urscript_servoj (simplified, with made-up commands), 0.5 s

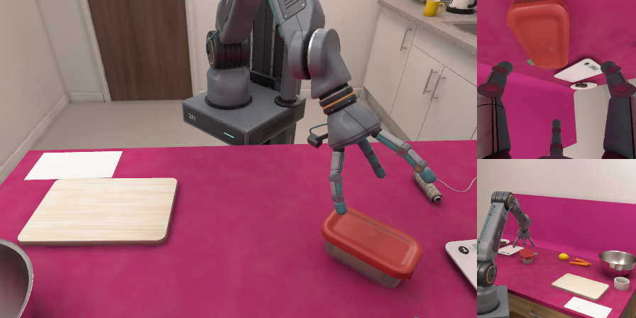R joints -61 33 94 48 24 -138, 323 621 165, 4 67 -74, -85 42 33, 142, tips 0 -82 147, 71 41 146, -71 41 147. Torso joints 542. Camera 820 740 541, -60 -55 -58, -67 74 0
servoj([-1.0615, 0.5819, 1.6473, 0.8314, 0.4259, -2.4100])
rq_move(0)
set_thumb([0.000, -0.082, 0.147])
set_index([0.071, 0.041, 0.146])
set_middle([-0.071, 0.041, 0.147])
set_torso([0.542])

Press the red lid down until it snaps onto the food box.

servoj([-1.0548, 0.5319, 1.7426, 1.0797, 0.3815, -2.6258])
set_thumb([0.000, -0.083, 0.147])
